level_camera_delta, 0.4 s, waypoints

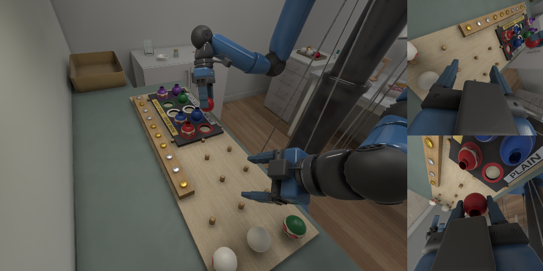R 37 361 582, 14 87 -47, 35 40 85, 53. L 136 348 256, -51 72 47, 23 -41 88, 75. Base. Camera 511, 4 66 75, 100 -7 0

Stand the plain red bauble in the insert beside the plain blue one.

R502547511543500523494 L522534420458496473500 B500500500
